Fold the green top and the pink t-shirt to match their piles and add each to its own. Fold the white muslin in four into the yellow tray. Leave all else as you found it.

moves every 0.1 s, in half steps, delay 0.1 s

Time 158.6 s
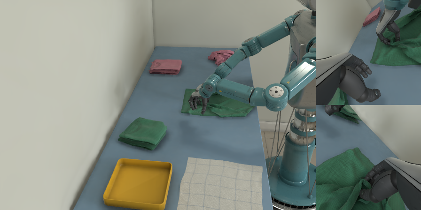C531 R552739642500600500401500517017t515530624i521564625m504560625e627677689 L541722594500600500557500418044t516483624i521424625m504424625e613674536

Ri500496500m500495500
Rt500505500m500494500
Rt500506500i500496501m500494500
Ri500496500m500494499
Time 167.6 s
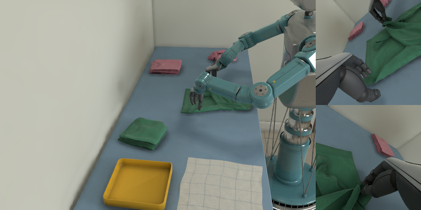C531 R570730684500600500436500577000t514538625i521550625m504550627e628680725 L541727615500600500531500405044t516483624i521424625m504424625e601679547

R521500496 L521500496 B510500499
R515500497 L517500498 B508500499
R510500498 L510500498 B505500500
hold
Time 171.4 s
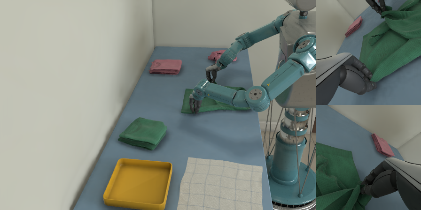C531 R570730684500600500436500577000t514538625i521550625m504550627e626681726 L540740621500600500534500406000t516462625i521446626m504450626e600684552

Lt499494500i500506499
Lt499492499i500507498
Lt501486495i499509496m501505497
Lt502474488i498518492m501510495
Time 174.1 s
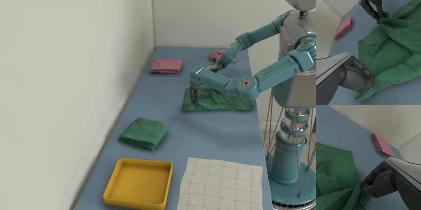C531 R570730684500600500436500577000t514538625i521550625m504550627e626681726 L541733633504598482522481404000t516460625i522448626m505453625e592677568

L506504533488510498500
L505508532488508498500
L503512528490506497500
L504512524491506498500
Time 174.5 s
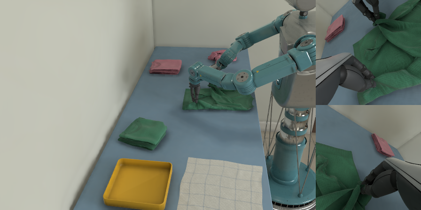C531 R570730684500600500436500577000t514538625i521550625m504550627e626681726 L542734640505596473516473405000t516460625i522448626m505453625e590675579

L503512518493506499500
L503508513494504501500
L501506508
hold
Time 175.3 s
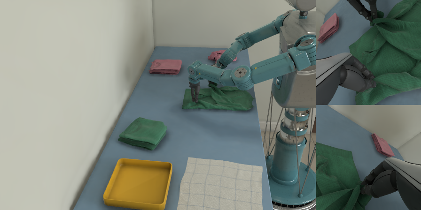C531 R570730684500600500436500577000t514538625i521550625m504550627e626681726 L542736643504595470513469406000t516460625i522448626m505453625e590674584

L496506505507500501500
L495508509510500500500
L495506509512500502500
L497506510512500502500
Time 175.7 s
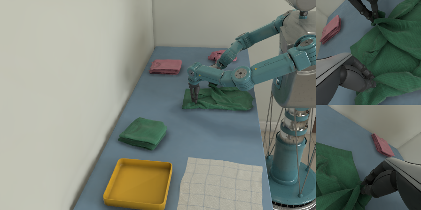C531 R570730684500600500436500577000t514538625i521550625m504550627e626681726 L541737644503597475513475404000t516460625i522448626m505453625e591675584

L497506507509500502500
L496504505
hold
hold
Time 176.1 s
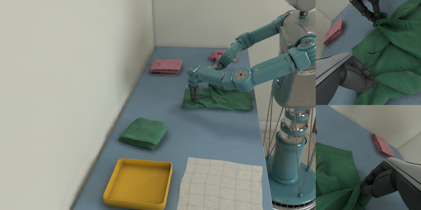C531 R570730684500600500436500577000t514538625i521550625m504550627e626681726 L541738646503598479513479403000t516460625i522448626m505453625e591676584

hold
L500500503t504468484i497522489m500509494
L501500506t501486493i499505497m499497498
L498500509t500507499i499490499m499485501
L498498509t499516500i499484500m498481500
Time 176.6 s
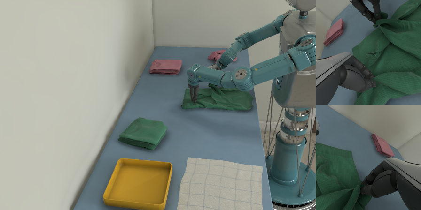C531 R570730684500600500436500577000t514538625i521550625m504550627e626681726 L541738646503598479513479403000t516459624i522445626m505448625e591676585

L500498510t499519500i499484499m499481500
L501498508t499513501i500490500m500490500
L499500507t500504500i500497500
L498500506
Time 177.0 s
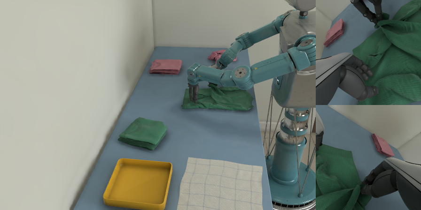C531 R570730684500600500436500577000t514538625i521550625m504550627e626681726 L541738648503598479513479403031t515476624i521430625m504431625e592675587

Li500501500
L500498503t500499500
hold
hold
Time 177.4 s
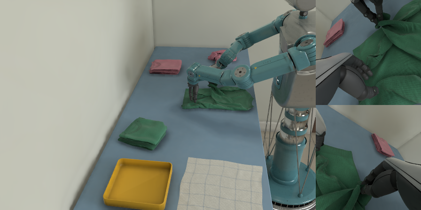C531 R570730684500600500436500577000t514538625i521550625m504550627e626681726 L541738649503598479513479403029t515475624i521431625m504431625e592675588

hold
L500486500t500506500i500494500m500495500
L498470499t500508500i500492500m500492500
L498456493504494501500
L501454483507488501500
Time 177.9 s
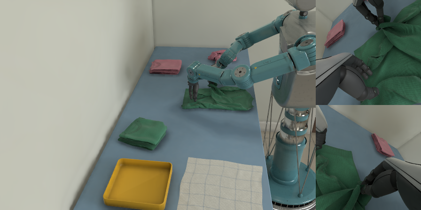C531 R570730684500600500436500577000t514538625i521550625m504550627e626681726 L540734649502598479514479403040t515481624i521425625m504425625e590674585

L501458460510482500500m500499500e496504419
L502462440512480502500
L502470427513478503500
L503476426513478503500
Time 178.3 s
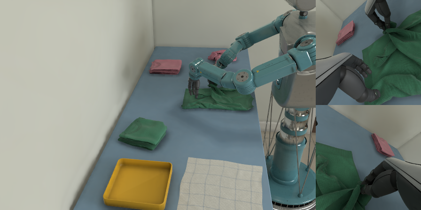C531 R570730684500600500436500577000t514538625i521550625m504550627e626682726 L541724638503599488529488405045t515483624i521423625m504423625e591676566

L505480424510478503500
L507484424507478503500
L510486424506478502500
L512488425506478502500
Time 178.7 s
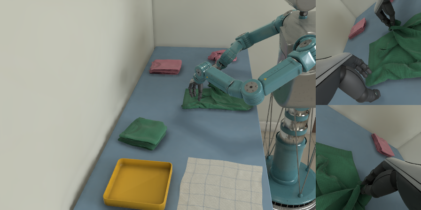C531 R570730684500600500436500577000t514538625i521550625m504550627e626682726 L542721622501600495544495410045t515483624i521423625m504423625e597678548

L512492430506480502500
L512494438506482502500
L510496449504486501500
L509498461503490500500
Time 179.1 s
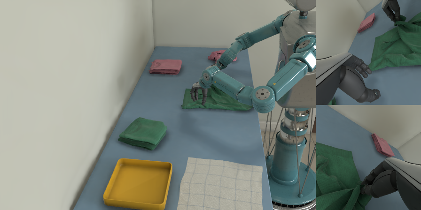C531 R570730684500600500436500577000t514538625i521550625m504550627e626682726 L544719610500600499554499416045t515483624i521423625m504423625e604677535

L505500478
hold
hold
hold
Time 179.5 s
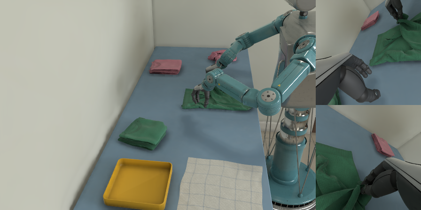C531 R570730684500600500436500577000t514538625i521550625m504550627e626682726 L545719606500600500557500418045t515483624i521423625m504423625e605677533

R499492494500498500500
R498484490500494500500
R496476486500492500500
R494472485500492500500
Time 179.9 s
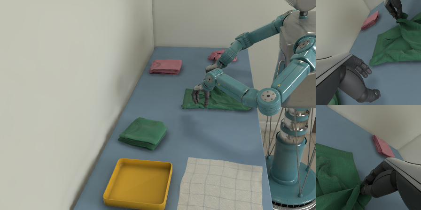C531 R569726682500600500433500574000t514538625i521550625m504550627e625681726 L545719606500600500557500418045t515483624i521423625m504423625e605677533

R492470478500490500500
R490468474500488500500
R487468469500486500500
R483470461500482500500
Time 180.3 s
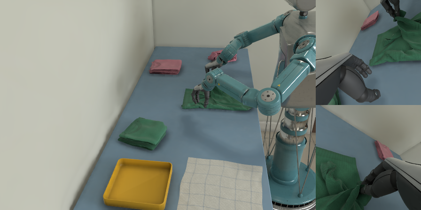C531 R567719676500600500426500567000t514538625i521550625m504550627e622678723 L545719606500600500557500418045t515483624i521423625m504423625e605677533

R481478454500478500500
R479484450500476500500e479482478
R478490451500474500500
R478492451499474502500
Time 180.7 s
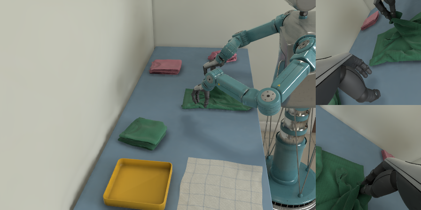C531 R563716666500600501415500553000t514538625i521550625m504550627e618675718 L545719606500600500557500418045t515483624i521423625m504423625e605677533

R476494450497476500500
R475494452498476499500
R473496450500474500500
R472500452499474502500
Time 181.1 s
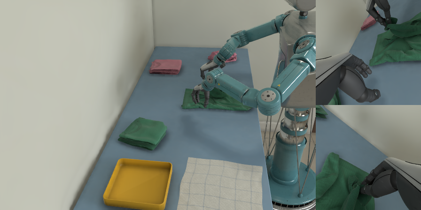C531 R557716656500600500407500537000t514538625i521550625m504550627e615673712 L545719606500600500557500418045t515483624i521423625m504423625e605677533

R471506456499474502500
R469514459500474500500
R470524463500478500500e492494475
R471534469499480502500
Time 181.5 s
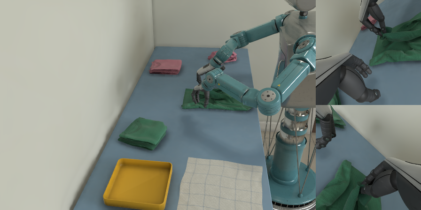C531 R552718648500600500403500522000t514538625i521550625m504549627e613672706 L545719606500600500557500418045t515483624i521423625m504423625e605677533

R475542477499480502500
R476546486500480500500
R479544494500484500500
R484542500499490502500
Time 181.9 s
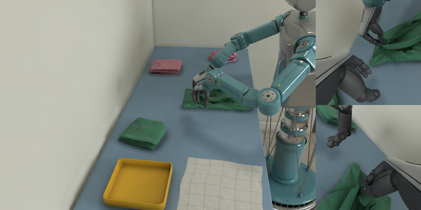C531 R546727645500600501400500509000t514538625i521550625m504549627e613674703 L545719606500600500557500418045t515483624i521423625m504423625e605677533

R487538503499492502500
R489534504
R492526504500496500500
R497522503500496500500
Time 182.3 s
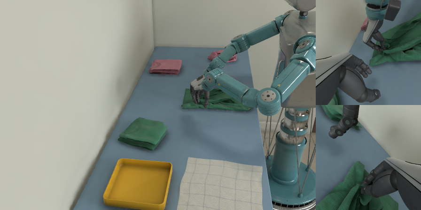C531 R544734645500600500400500505000t514538625i521550625m504549627e614676702 L545719606500600500557500418045t515483624i521423625m504423625e605677533

R499514502
R499506502
hold
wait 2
R497500500
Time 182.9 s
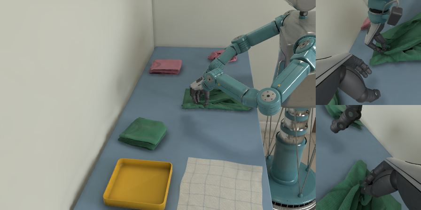C531 R544736646500600500400500504000t514538625i521550625m504549627e614677702 L545719606500600500557500418045t515483624i521423625m504423625e605677533

R496500502t505531485i498484492m501491494
R494502501t503508495i500505499m500507498
R494502501t501486499i500521500m500519500
R496502499t501479500i500525501m500520500
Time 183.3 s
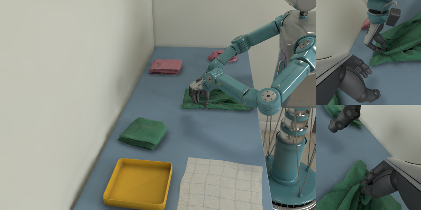C531 R543736646500600500400500504003t515539623i522556625m504557625e614677701 L545719606500600500557500418045t515483624i521423625m504423625e605677533

R496502502t500475501i499523500m500516499
R496502502t500487500i499510500m500511499
R496500502t500496500i499502500
R496500499i500499500
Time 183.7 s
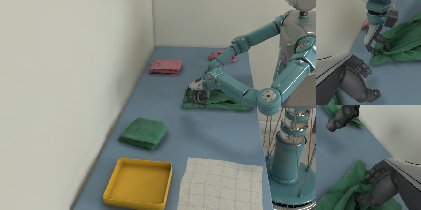C531 R542737646500600500400500504044t515517624i521577626m504575625e614677701 L545719606500600500557500418045t515483624i521423625m504423625e605677533

R496500499
R497500500
hold
hold
R500486503 L500498503500498500500
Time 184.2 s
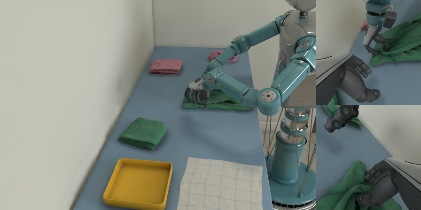C531 R542737646500600500400500504044t515518625i521576625m504576625e614677700 L545719606500600500557500418045t515483624i521423625m504423625e605677533

R501472506500498500500 L502496507500496500500
R501460508500496500500e492478522 L503494513500494500500
R503456515500494500500e493476531 L503494518499492502500
R507456526500486500500e499478546 L504496527500490500500
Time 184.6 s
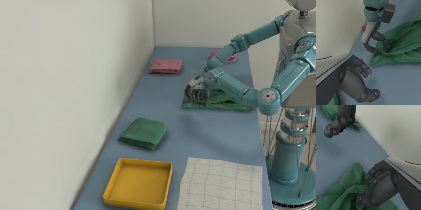C531 R542730647500600500400500502044t515518625i521576625m504576625e613673705 L545718608500600500560500420045t515483624i521423625m504423625e605677534

R510464542500480500500e507482562 L505498535500486500500
R516472557498476499500 L506500541500486500500
R520478568498474499500 L507502542500486500500
R523482573500474500500 L509502540502486501500
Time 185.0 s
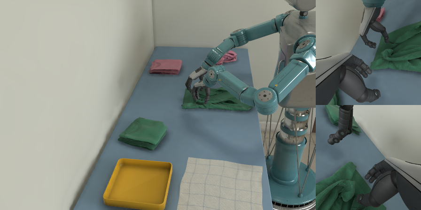C531 R545723659500600500401500485044t515518625i521576625m504576625e616670720 L547718617501600500568500426045t515483624i521423625m504423625e603680539

R525486574500476500500 L509504540500486500500
R525490574501478498500 L507504542500488500500
R524492576501476498500 L506504546499486502500
R524496576498476499500e540478565 L509506553499482502500
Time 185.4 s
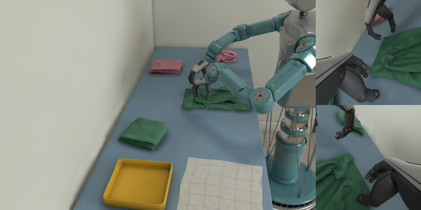C531 R550721672500600500405500470044t515518625i521576625m504576625e624667735 L548719624500600500574500433045t515483624i521423625m504423625e601683546

R524498576498478499500 L511508560500478500500
R524500576500478500500 L513510567500474500500
R522502574500478500500 L512514571500472500500e494516572
R520502570500480500500 L514518575500472500500e495516576
